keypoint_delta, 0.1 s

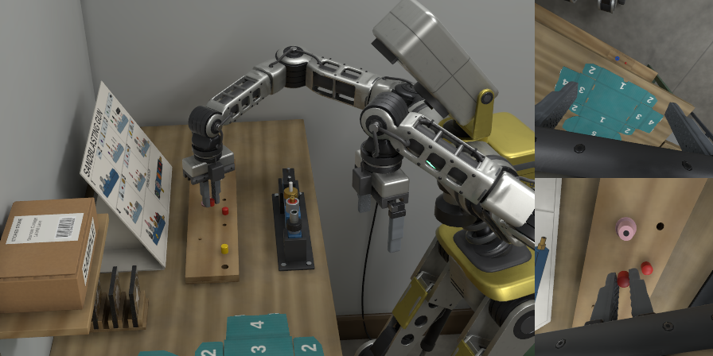R -165 1176 1718, -1 100 0, 84 0 54, 14. L 162 889 1214, 0 100 0, 32 0 -95, 110. Camera 1244, -2 55 84, 100 3 0

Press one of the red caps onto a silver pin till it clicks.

R537475507508500504494500496 L500500500
